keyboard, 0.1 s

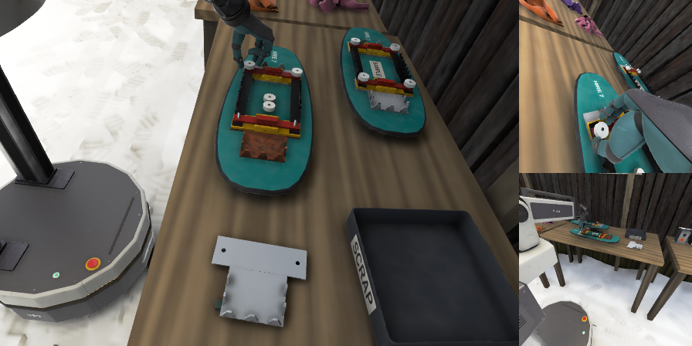R 18 414 756, -2 100 1, 82 1 57, 32, tips 16 24 122, 24 71 123, 6 71 123, -9 31 76, -18 32 69. Base. Camera 1338, 8 73 68, 99 -10 0

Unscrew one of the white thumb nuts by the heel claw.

> e11 ring 0 0 1
